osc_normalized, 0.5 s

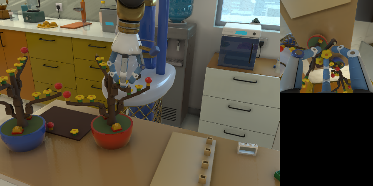R 555 237 292, 3 -9 -100, 77 -63 8, 33, tips 0 -24 145, 22 12 146, -21 12 145. Base. Camera 1198 559 585, -84 -35 -42, -39 92 1

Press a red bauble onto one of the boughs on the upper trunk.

[0.000, 0.001, 0.002, 0.000, 0.000, 0.000, 0.32, 0.000, -0.016, 0.003, 0.012, 0.007, 0.006, -0.013, 0.009, 0.003, 0.000, 0.000, 0.000]
